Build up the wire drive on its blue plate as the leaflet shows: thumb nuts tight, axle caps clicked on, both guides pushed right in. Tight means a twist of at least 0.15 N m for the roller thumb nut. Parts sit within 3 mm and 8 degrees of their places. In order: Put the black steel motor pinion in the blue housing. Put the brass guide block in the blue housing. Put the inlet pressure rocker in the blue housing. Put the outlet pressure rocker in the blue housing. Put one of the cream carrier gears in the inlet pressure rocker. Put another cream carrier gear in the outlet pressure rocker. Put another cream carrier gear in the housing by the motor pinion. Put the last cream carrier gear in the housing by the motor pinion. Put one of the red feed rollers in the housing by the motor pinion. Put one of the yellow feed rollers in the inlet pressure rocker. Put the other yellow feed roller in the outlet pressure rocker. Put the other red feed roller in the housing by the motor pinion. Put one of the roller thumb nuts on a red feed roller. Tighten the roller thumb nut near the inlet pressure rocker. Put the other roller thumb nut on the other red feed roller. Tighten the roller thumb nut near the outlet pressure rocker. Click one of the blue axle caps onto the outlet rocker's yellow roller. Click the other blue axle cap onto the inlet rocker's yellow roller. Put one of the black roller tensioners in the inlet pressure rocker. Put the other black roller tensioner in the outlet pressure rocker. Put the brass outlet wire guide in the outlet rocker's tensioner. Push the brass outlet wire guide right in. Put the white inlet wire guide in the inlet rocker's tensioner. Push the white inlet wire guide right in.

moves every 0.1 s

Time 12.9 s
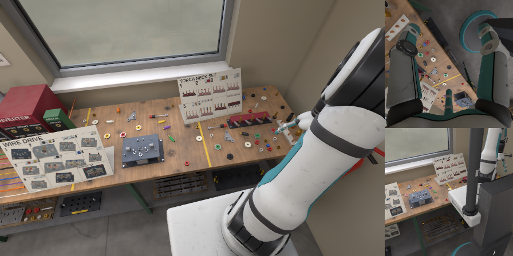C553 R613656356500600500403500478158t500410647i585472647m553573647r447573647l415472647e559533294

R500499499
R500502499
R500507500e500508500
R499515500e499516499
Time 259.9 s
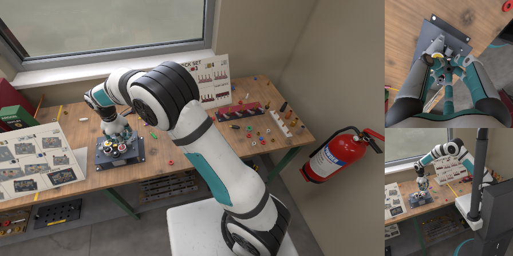C553 R421670367502600501485502401019t500482646i517494646m510514646r489514646l483494646e490555312

R492503489499468500500
R493505490499469500500
R495507493500472500500
R498507496500478500500
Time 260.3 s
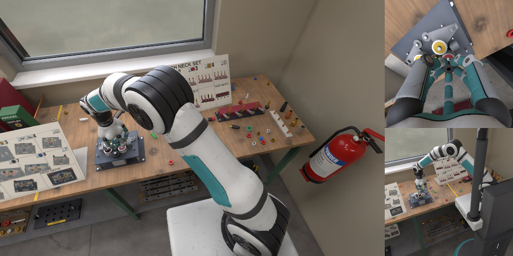C553 R418673364502600501529501404019t500482646i517494646m510514646r489514646l483494646e487557311

R501504498500487500500
R501501499
hold
hold
hold
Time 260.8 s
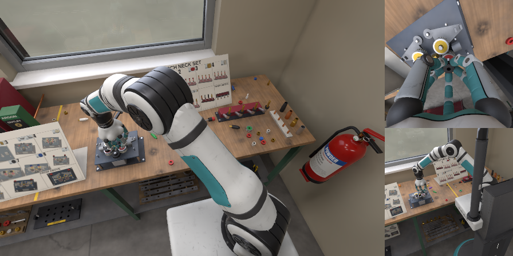C553 R418674364502600501537501407019t500482646i517494646m510514646r489514646l483494646e487557311

R502500499
R502502499
R501503500
R501503500
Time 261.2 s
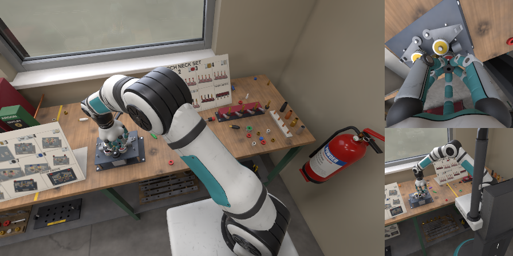C553 R418675364502600501536501407019t500482646i517494646m510514646r489514646l483494646e486558311

R502503500
R502503499
R501503499
R501503499
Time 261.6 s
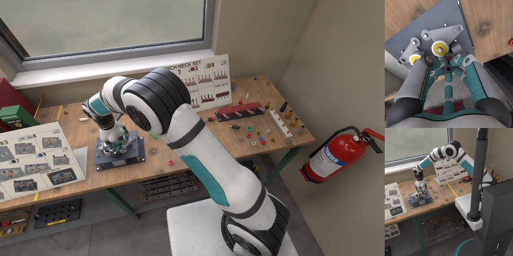C553 R418678364502600501536501407019t500482646i517494646m510514646r489514646l483494646e486559312

R501503500500500500500
R501503500
R501503499
R502503499
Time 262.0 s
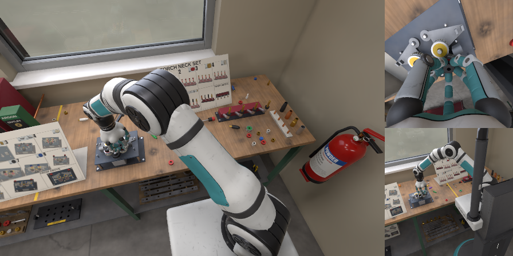C553 R418680364502600501536500407020t500482646i517494646m510514646r489515646l483495646e485560312

hold
hold
R501501500499500501500t500512493i484504491m490487491r510487491l518506489
R501500500499504502500t500514492i482505489m488485489r511485489l520507487
R502500499499522502500i481505489r511484489
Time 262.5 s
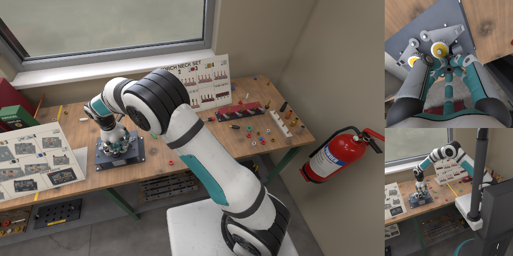C553 R418680364500600500534500406019t500483645i516495645m510514646r490515646l484495646e485560313

R502500499500541501500m488484489l520507487
R501500499500550500500
R501500499500551500500
R501500499500552500500
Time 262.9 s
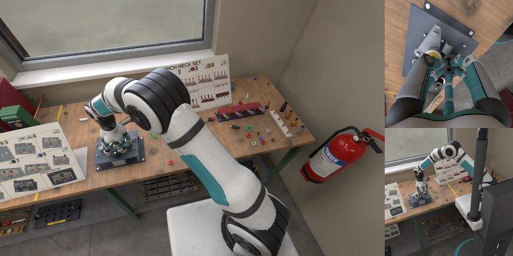C553 R418680364500600500466500406019t500483645i516495645m510514646r490515646l484495646e486559313

R501500499500552500500
R501500500500552500500
R501500500500552500500
R501500500500551500500
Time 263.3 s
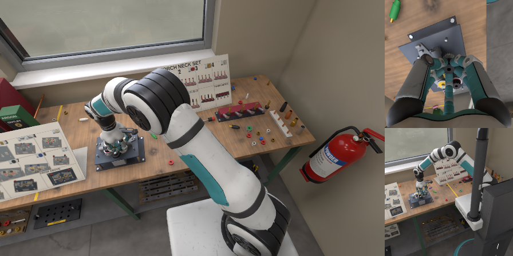C553 R418680364500600500409500458019t500483645i516495645m511514646r490515646l484495646e485560313

R501500500500551501500
R501500500500552501500
R501500500500552500500m487485489l520506488
R501500500500552500500
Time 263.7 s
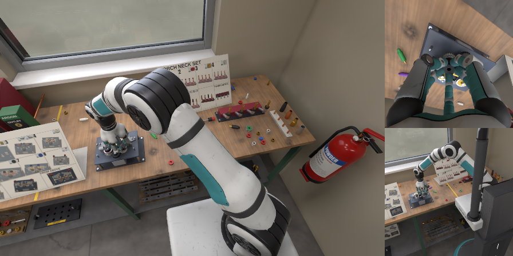C553 R418680364500600500406500534019t500483645i517495646m511514646r490515646l484495646e485560313

R501500500500552500500
R501500500500552500500
R501500500500551500500
R501500500501551500500
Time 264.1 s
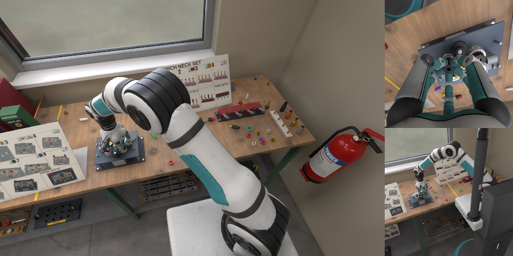C553 R418680364500600500457500590019t500483645i516495646m510514646r490514646l484495646e485560313

R501500500501552500500
R501500500500552500500
R502499500500552500500
R502499500500552500500
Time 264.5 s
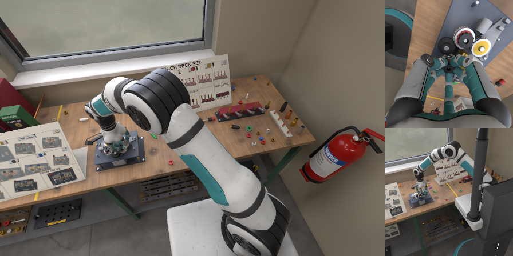C553 R418680364500600500524500597019t500483645i516495646m510514646r490514646l484494646e485559313

R502500500500552500500
R502500500500551500500
R502499500500551500500
R502499500500552500500
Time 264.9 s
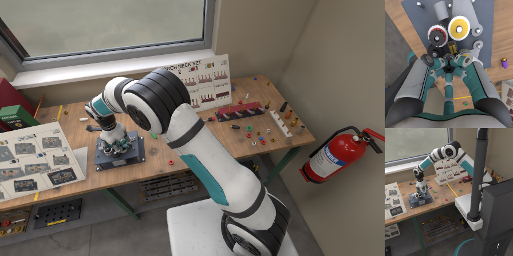C553 R418680364500600500590500543019t500483646i516495646m510514646r490514646l484494646e486559313

R501499499500552500500
R501499499500551500500
R502499499500547500500i482505490m487486489r510483489l520508487
R502499500500530500500
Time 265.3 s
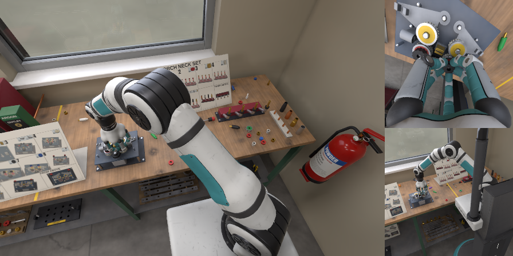C553 R418680364500600500595500468019t500483645i516495646m510514646r489514646l483495646e486559313

hold
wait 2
R501498499t500507496i491502495m494492495r506491495l511504494
Rt500499500i499500500m500499500r501500500l501500500
Ri501500500m500501500r500501500l499500500
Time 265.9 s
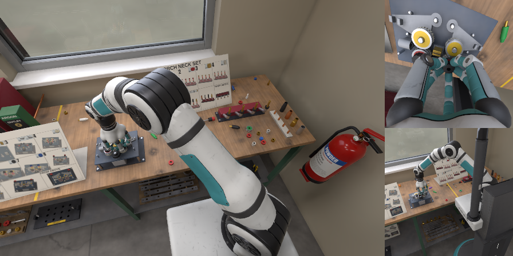C553 R418680364500600500591500460021t500481646i517495646m510515647r488515647l482494647e486559313

R501498499500497500500m500501500
R501498499500479500500t500500499i500500499r499500499l500500499
R501499499500459500500t500499499i501500499m500501499r499500499l499500499
R502499499501450500500t500498499i502499499m502501499r499502499l498500499
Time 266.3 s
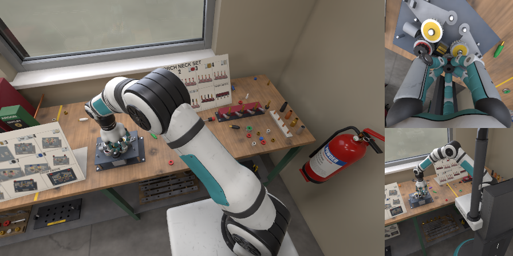C553 R418680364500600500600500500024t500480645i519495645m510517646r487516646l481493646e486559313

R502498499501449500500t500498500m502501499r499502500
R501498499500449500500i501499500r500501500l499500500
R501499500499449500500i501499501
R501499500500450500500t500499501i501499501m501501501r500501501l499500501
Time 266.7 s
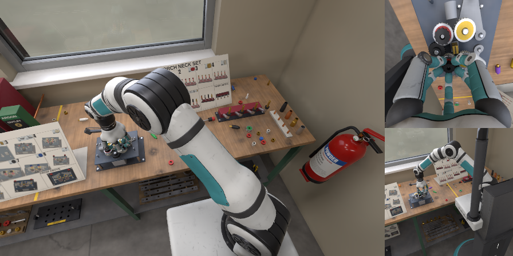C553 R418679364500600500571500571027t500479645i520494646m512518646r487517646l480493646e486559313

R501499499500450500500i501499501
R501499499500449500500t500499501i501499501m501501501
R502499499500449500500
R502499499500449500500
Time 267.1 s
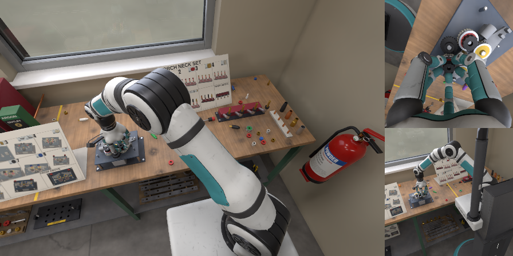C553 R418680364500600500500500600029t500478646i521493647m513518647r487518647l479493647e486559313

R501498500500449500500
R501499500500450500500
R501499499500450500500
R501499499500449500500
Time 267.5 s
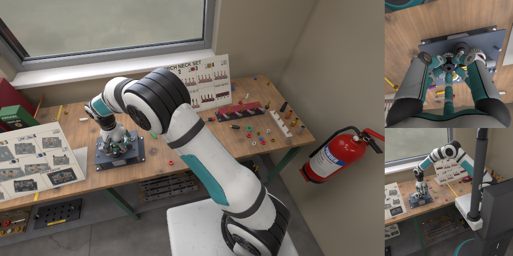C553 R418679364500600500430500572029t500477646i522493647m513518647r487518647l479493647e486559313

R501498499500449500500
R501499499500449500500
R501499499500449500500
R502499499500449500500
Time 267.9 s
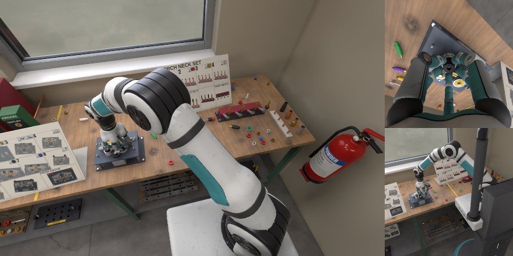C553 R418680364500600500401500511029t500477646i522493647m513518647r487518647l479493647e486559313

R502499499500450500500
R501499500500450500500
R501498500500449500500
R501498499500449500500
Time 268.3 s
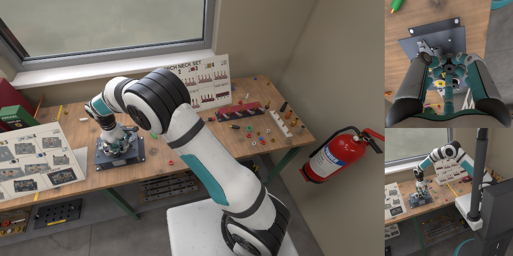C553 R418679364500600500428500431029t500477646i522493647m513518647r487518647l479493647e486559313

R501499499500449500500
R501499499500449500500
R501499499500449500500
R501499499500450501500
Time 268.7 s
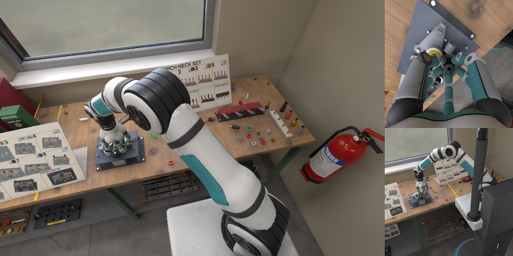C553 R418679364500600500498500400029t500477646i522493647m513518647r487518647l479493647e486560313

R502499499500450501500
R502498499501449500500
R501498499501452500500
R501499499500471500500
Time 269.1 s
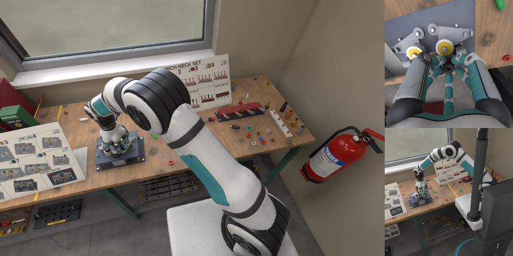C553 R418679364500600500564500423029t500477646i522493647m513518647r487518647l479493647e486559313

hold
R502499500500499500500
Rt500501500i498501500m499498500r501498500l502500500
Rt500505500i495502500m497496500r503496500l505501500
Ri495502500m497496500r503496500
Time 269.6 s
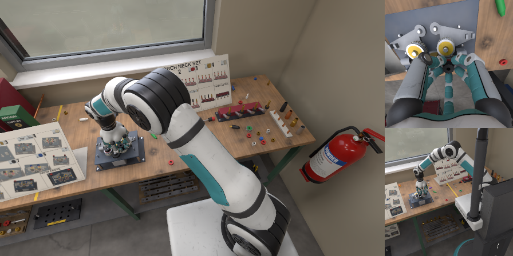C553 R418679364500600500566500425026t500479646i520493647m512517647r488517647l480494647e486559313

Rt500505500i495502500m497495500r503496500l505502500
Rt500499500i494502500m497495500r500499500l500500499
R501499499t500504498i494502497m497495497r504494497l507502497
Rt500510495i487504492m492489492r509488492l515505492
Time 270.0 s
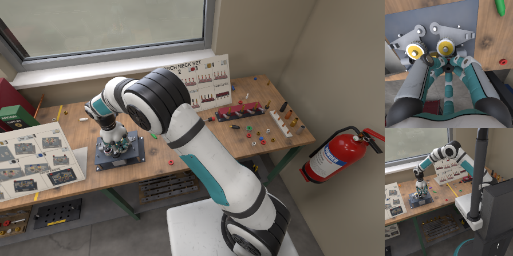C553 R418679364500600500566500425020t500481647i517495648m510514647r489515647l482494647e486559313

Rt500514493i482506488m489485488r512484488l520507488
Rt500510494i485504491m491488491r509487491l516506491
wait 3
R501498499500503501500
R501498499500521501500
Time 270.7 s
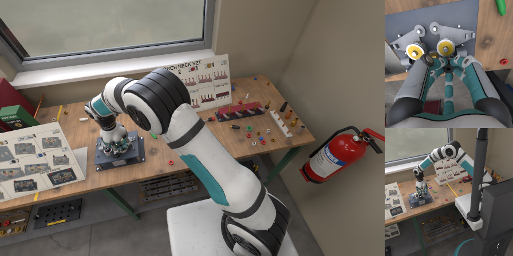C553 R418680364500600500564500424019t500482646i516495647m510514646r490515647l483494647e486559313

R501498500500541500500
R501498500500549500500t500510495i484505490r508486491
R501498499500551500500t500512494i482505489m489486490r509484490l518506490
R501498500500551500500t500513493i480506487m488485488r510482488l520506488
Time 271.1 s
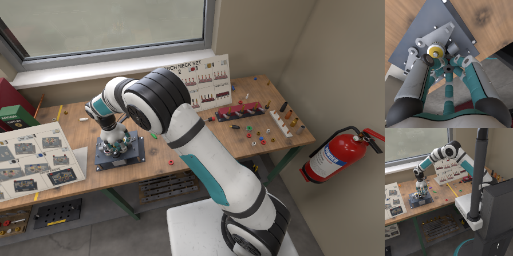C553 R418680364500600500501500400019t500482646i516495647m510514646r490515647l483494647e486559313

R501498500500551500500t500514492m487484487r510481487l521507487
R501498500500551500500
R501498500500551500500
R501498500500551500500
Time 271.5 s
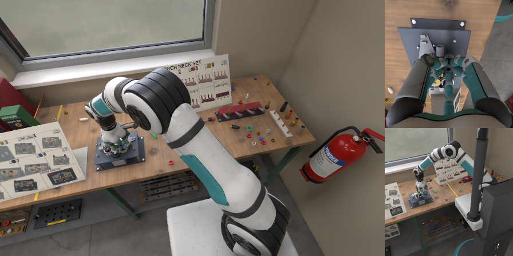C553 R418680364500600500437500422018t500483646i516495647m510514646r490515646l483494647e486559313

R501498500501551500500
R501498500501551500500
R501498500500550500500
R501498500500550500500
